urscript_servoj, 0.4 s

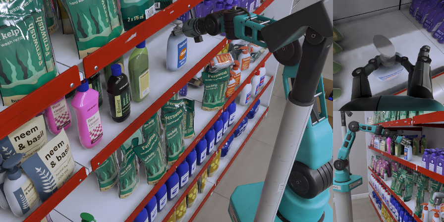R joints -22 19 90 -4 10 88, 620 266 557, 78 39 -48, 45 -89 1, 24, tips 0 -21 121, 19 71 120, 0 17 122, -19 68 121. Camera -569 558 1188, 75 -16 -64, -20 -98 0
servoj([-0.3869, 0.3297, 1.5675, -0.0652, 0.1775, 1.5394])
rq_move(198)
set_thumb([0.000, -0.021, 0.121])
set_index([0.019, 0.071, 0.120])
set_middle([0.000, 0.017, 0.122])
set_ring([-0.019, 0.068, 0.121])

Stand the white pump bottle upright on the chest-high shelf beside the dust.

servoj([-0.3857, 0.3329, 1.5657, -0.0661, 0.1769, 1.5396])
rq_move(190)
set_thumb([0.000, -0.024, 0.121])
set_index([0.019, 0.072, 0.120])
set_middle([0.000, 0.018, 0.122])
set_ring([-0.019, 0.067, 0.121])
